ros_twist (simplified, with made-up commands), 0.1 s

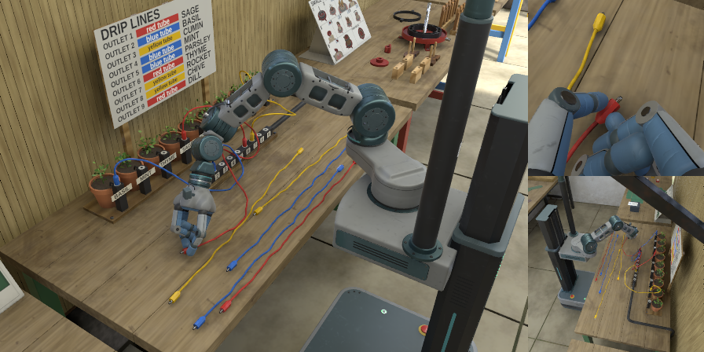R 475 374 19, -17 64 -75, 88 -23 -41, 4, tips 0 -26 160, -17 0 123, 0 -3 146, 23 0 94. Base. Camera -217 1057 916, 45 -68 -58, -84 -54 -1

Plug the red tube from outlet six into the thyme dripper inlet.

twist: {linear: {x: 0.004, y: -0.001, z: 0.155}, angular: {x: 0.00, y: 0.00, z: 0.00}}
gripper: {position: 0.000}
thumb: {thumb_x: 0.000, thumb_y: 0.000, thumb_z: 0.000}
index: {index_x: 0.000, index_y: 0.000, index_z: 0.000}
middle: {middle_x: 0.000, middle_y: 0.000, middle_z: 0.000}
ring: {ring_x: 0.000, ring_y: 0.000, ring_z: 0.000}
cmd_vel: {linear: {x: 0.000, y: 0.000}, angular: {z: 0.00}}
